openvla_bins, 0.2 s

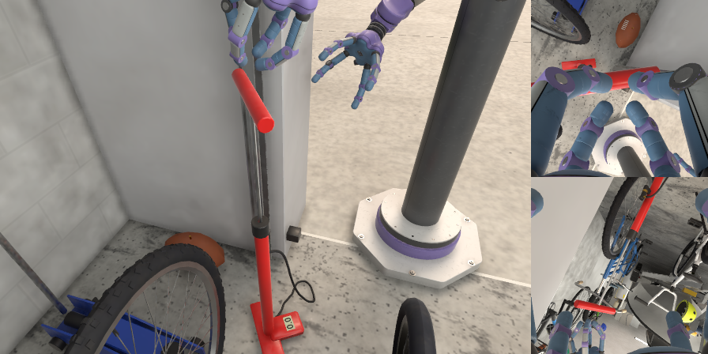R 230 -292 1044, -58 81 -10, 57 31 -76, 195, tips 0 -110 179, 109 0 179, 0 109 179, -109 0 179. L -26 -220 603, -36 58 73, -77 -63 12, 32, tips 0 27 178, 25 0 178, 0 -25 178, -25 0 178. Camera 1186, -4 -78 -63

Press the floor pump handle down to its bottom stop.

128 128 128 128 128 128 255 128 128 128 128 128 128 128 128 128 128 128 128 128 130 130 128 128 128 38 128 124 128 128 128 129 128 128 129 128 128 129
